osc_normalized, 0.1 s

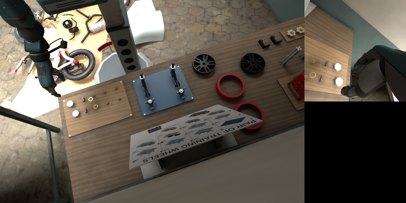R 173 425 152, 0 0 -100, 29 96 0, 37, tips 15 11 125, 15 83 125, 6 44 75. Base. Camera -183 829 825, 0 -35 -94, -97 21 -7

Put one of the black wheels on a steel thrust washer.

[0.000, 0.000, 0.000, 0.000, 0.000, 0.000, 0.23, 0.000, 0.000, 0.000, 0.000, 0.000, 0.000, 0.000, 0.000, 0.000, -0.126, 0.000, 0.006]
